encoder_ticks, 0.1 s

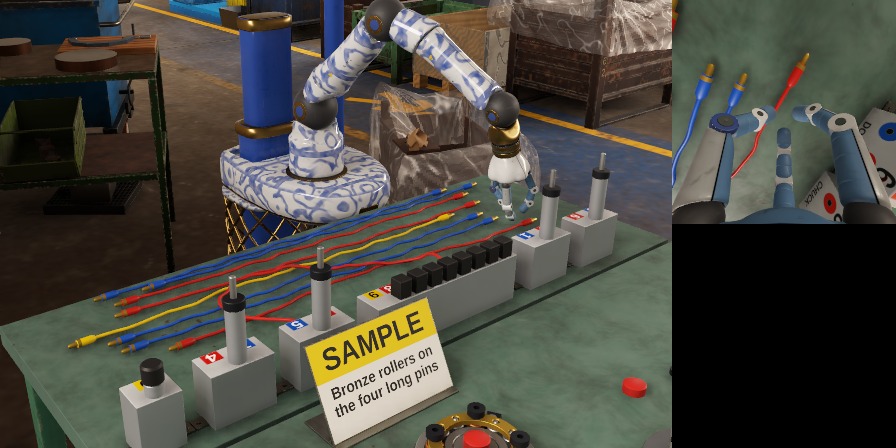R joints -5 38 12 89 9 50 8, 564 184 56, 1 26 -97, 100 0 1, 24, tips 0 -20 147, 17 10 146, -17 10 147. Torso joints 505. Base. Camera 1660 -1143 764, -73 55 -40, 60 80 -1
1987,2478,2179,3059,2155,2618,2142,24,0,-20,147,17,10,146,-17,10,147,505,0,0,2048

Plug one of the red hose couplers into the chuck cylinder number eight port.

1986,2478,2179,3058,2155,2618,2144,24,0,-20,147,17,10,146,-18,11,146,505,0,0,2048
